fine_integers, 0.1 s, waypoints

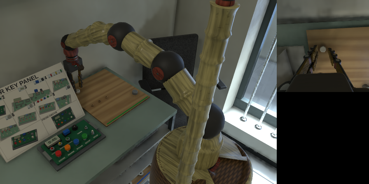R 819 23 54, 0 0 -100, 0 -100 0, 36. Base. Camera -213 612 946, 53 -57 -63, -72 -70 2
81913,2304,5417,31413,-4,-75,3647,0,0,0

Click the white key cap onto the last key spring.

81822,2249,3942,31402,-14,-3,3647,25,-49,-1
